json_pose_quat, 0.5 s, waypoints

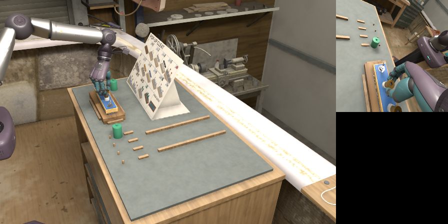R 555 144 122, 12 12 -99, -72 -67 -17, 20, tips 15 28 124, 24 62 125, 7 64 125, -10 42 56, -22 42 51. Base. Camera 267 -1140 792, 36 77 -52, 91 -42 0
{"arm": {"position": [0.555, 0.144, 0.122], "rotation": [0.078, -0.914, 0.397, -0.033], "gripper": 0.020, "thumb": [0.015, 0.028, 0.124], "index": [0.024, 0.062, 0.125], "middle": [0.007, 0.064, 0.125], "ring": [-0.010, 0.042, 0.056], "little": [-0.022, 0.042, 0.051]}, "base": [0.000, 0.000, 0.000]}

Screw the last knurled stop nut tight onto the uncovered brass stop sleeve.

{"arm": {"rotation": [0.080, -0.911, 0.402, -0.034], "gripper": 0.005, "thumb": [0.015, 0.033, 0.123], "index": [0.023, 0.058, 0.124], "middle": [0.007, 0.060, 0.124], "ring": [-0.010, 0.042, 0.057], "little": [-0.021, 0.042, 0.051]}}
